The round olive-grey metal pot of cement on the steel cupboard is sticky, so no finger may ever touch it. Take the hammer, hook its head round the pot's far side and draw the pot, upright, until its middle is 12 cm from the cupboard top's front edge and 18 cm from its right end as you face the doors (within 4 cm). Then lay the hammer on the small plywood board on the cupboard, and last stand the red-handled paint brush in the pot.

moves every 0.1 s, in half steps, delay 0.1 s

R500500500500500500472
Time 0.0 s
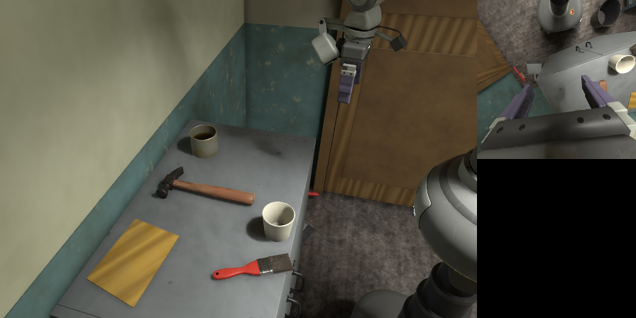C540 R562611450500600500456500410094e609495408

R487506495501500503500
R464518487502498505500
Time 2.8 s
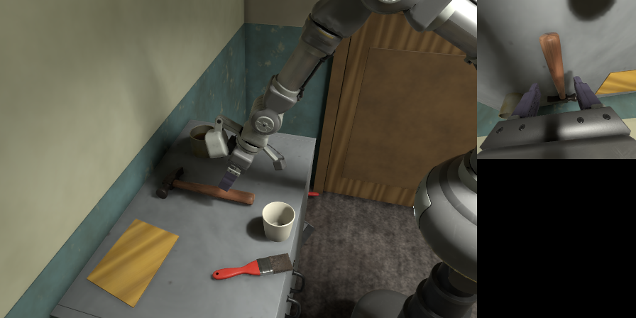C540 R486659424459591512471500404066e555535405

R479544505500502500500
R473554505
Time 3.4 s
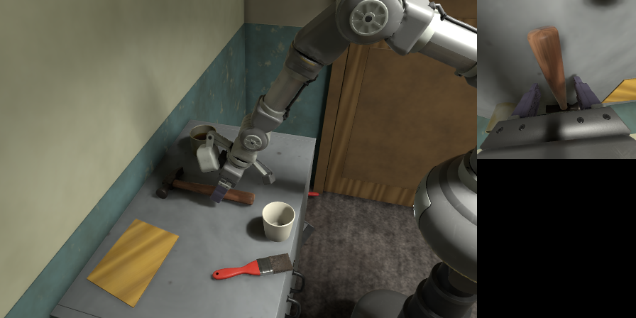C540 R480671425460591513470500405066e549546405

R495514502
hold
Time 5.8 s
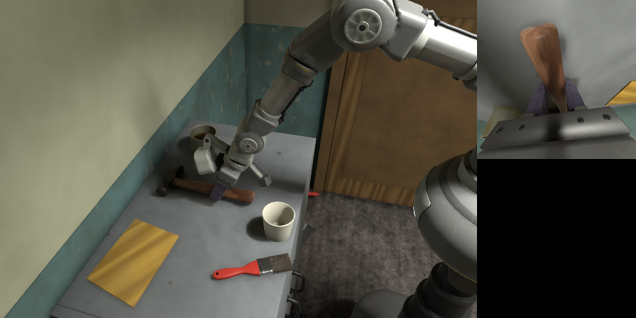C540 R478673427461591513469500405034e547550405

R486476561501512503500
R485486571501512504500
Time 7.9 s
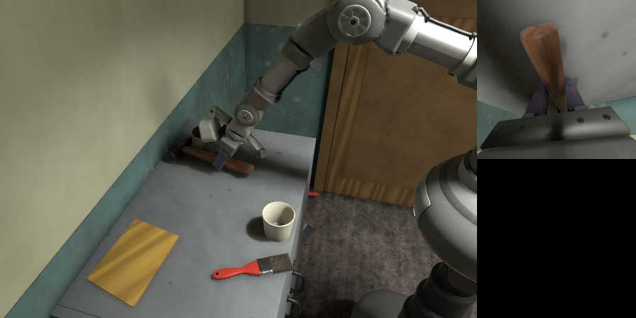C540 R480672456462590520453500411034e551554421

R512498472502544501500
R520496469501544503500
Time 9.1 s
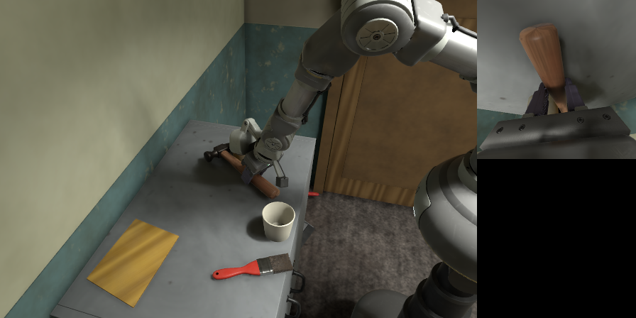C540 R503672439473590534421500438034e548544391

R560498471
R544498478
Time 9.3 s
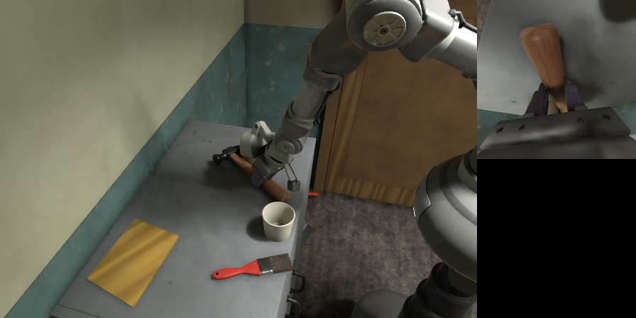C540 R511672435473590534421500438034e550541388

R534498483
R524498487
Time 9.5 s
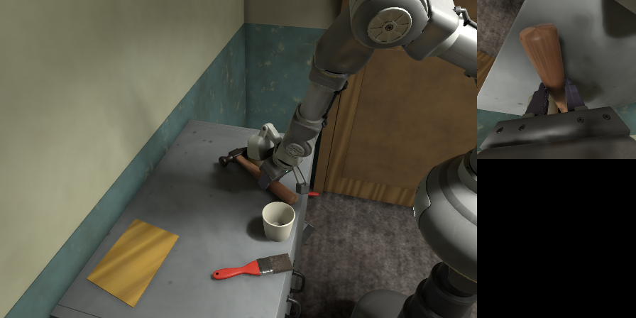C540 R514672433474590534421500438034e550541388

R521496490
R515496493
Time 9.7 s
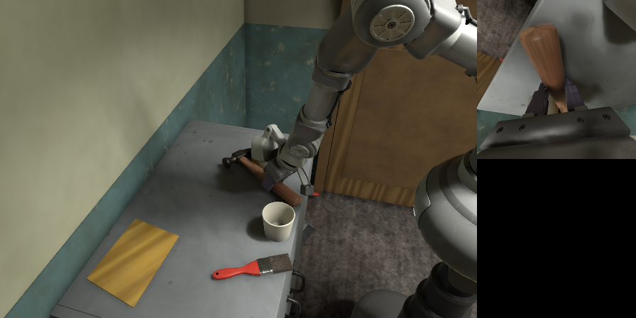C540 R517672432474590534421500438034e550540387

R508496496
hold
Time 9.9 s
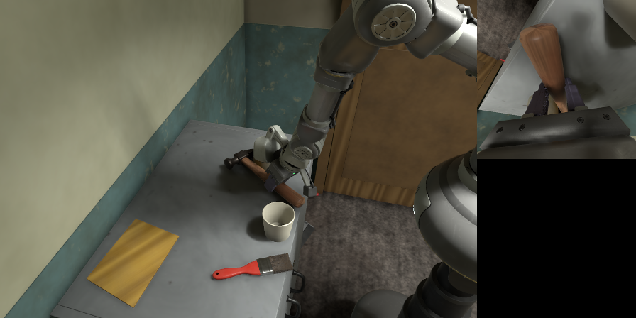C540 R518672431474590534421500438034e551539387

hold
R496492499500492500500
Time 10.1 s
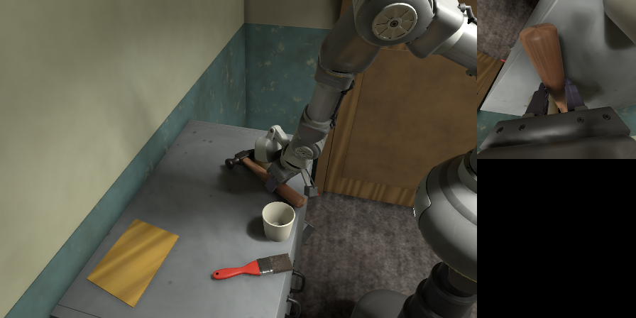C540 R518672431474591534421500439034e551539387

R491488495502480501500
R482480491501468503500
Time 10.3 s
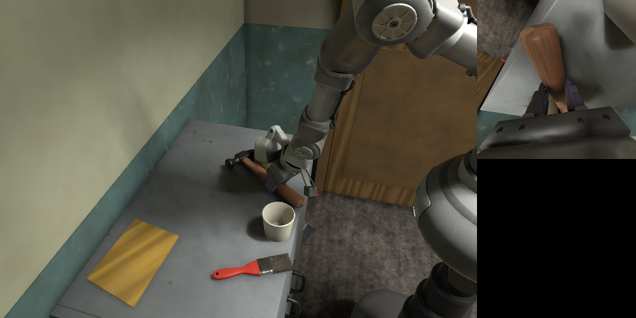C540 R518672431474591533423501437034e551539388

R477476487501462503500
R470472483501458503500
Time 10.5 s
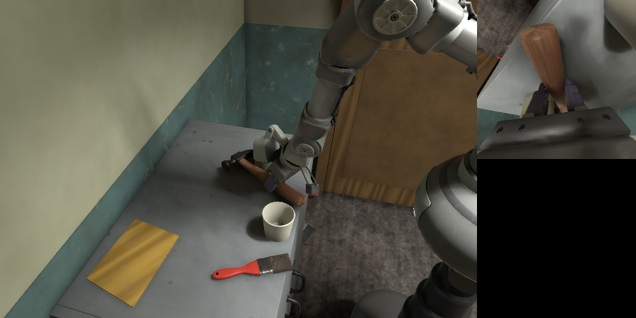C540 R516670430470591530430500429034e552537391

R465468479502456501500
R453462472502456501500
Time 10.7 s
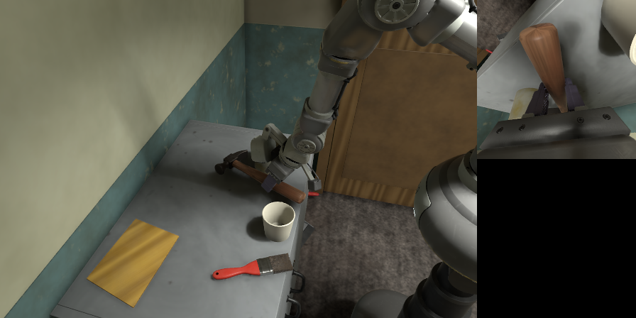C540 R513668429466591526440500420034e554534395

R445458465500456500500
R437456462499456502500
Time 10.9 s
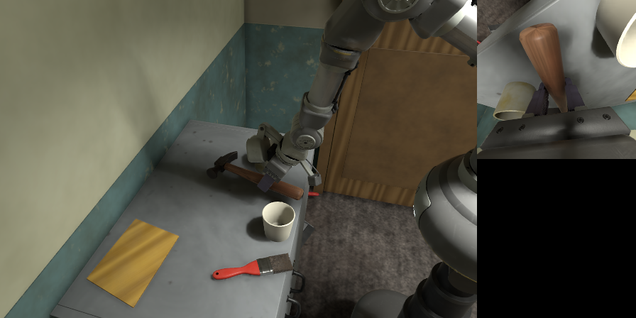C540 R509665426464591521452501412034e555532397

R435456462501456503500
R433458461501456504500
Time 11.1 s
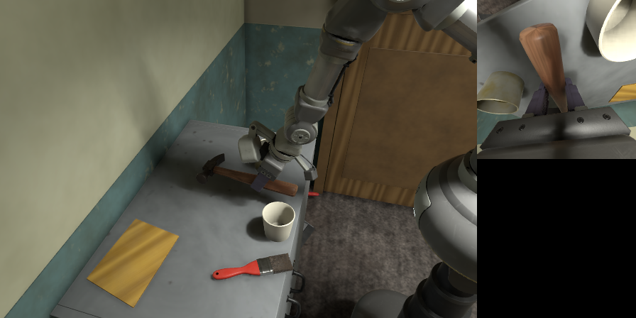C540 R505662423462591517462501408034e556531399

R435464457501456503500
R433472456499456502500
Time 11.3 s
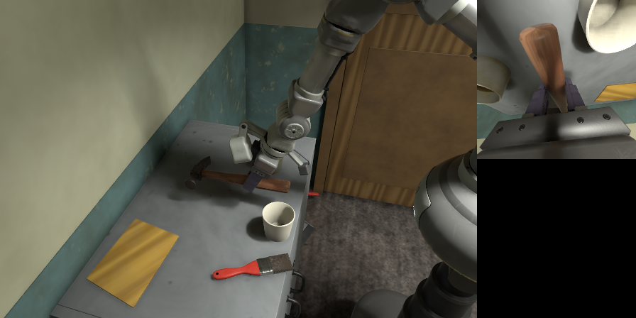C540 R497658419459591510478501402034e558529404

R431478456499456502500
R429484455499456504500
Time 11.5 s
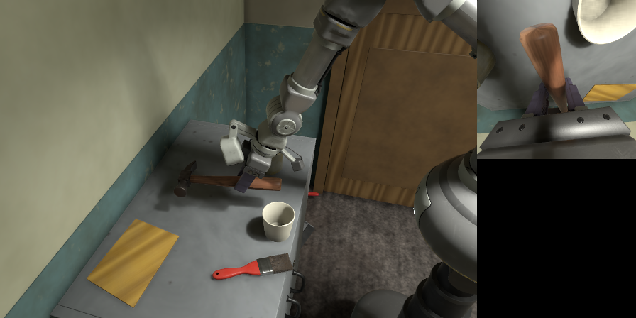C540 R492656415459591504492501400034e559530408

R429490455499456504500
R430492453499456504500
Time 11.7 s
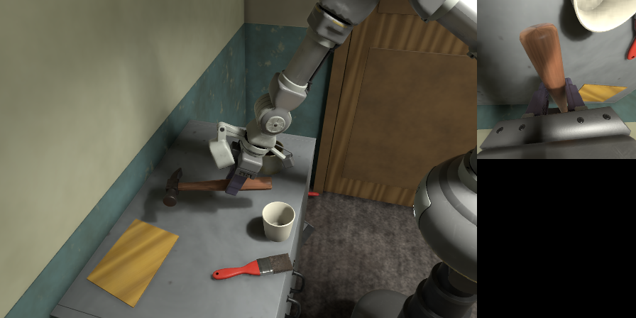C540 R487655412459591500503501400034e558531410

R430496453499458504500
R430496453499458504500
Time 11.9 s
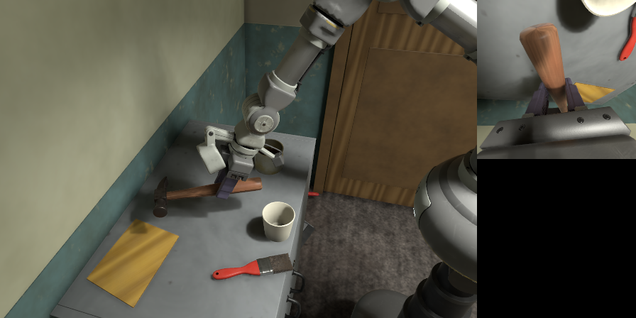C540 R479655407460591493520501402034e557538418

R430496453499456504500
R430496453499456504500
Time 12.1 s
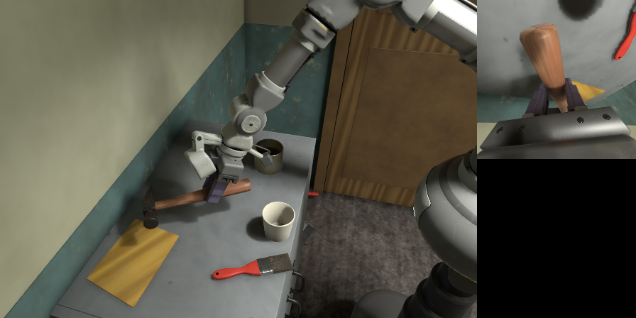C540 R474654404460591489530501404034e556540420

R430498453497456503500
R428502452497456503500
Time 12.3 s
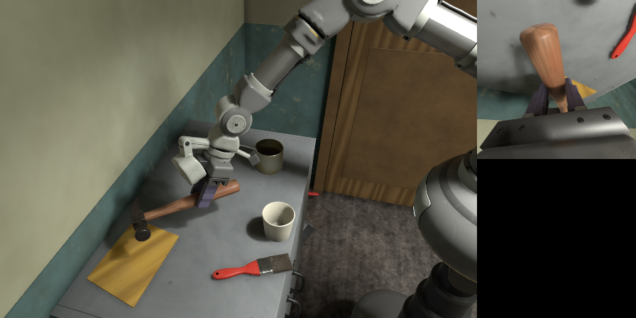C540 R468654400463591483543501410034e554547423

R430510453497458503500
R436534460499466504500
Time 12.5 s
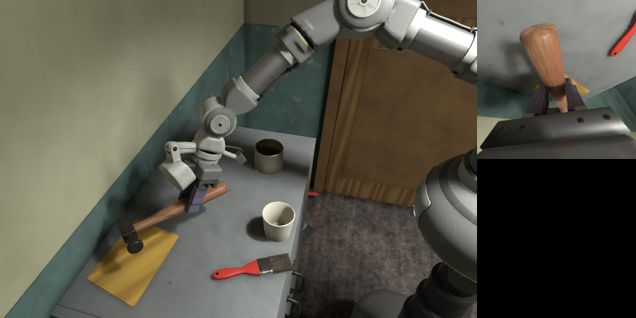C540 R462655396466591478555501417034e552555424

R447558466499476504500
R462578476
